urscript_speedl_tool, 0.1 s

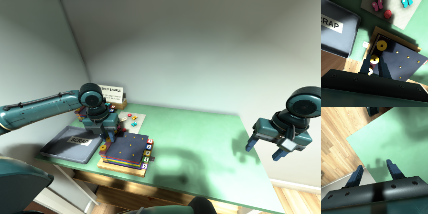R 345 372 233, 0 100 1, -90 0 44, 68. L -214 408 318, 0 100 -1, 100 0 -1, 22. Base. Camera 1310, 0 61 79, 100 0 0

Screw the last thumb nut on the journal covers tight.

speedl(in_tool([0.000, 0.000, 0.000, 0.00, 0.00, 0.00]), a=5) # right
rq_move(98) # right
speedl(in_tool([0.004, 0.000, 0.000, 0.00, 0.00, 0.00]), a=5) # left
rq_move(229) # left
set_base([0.000, 0.000, 0.00])
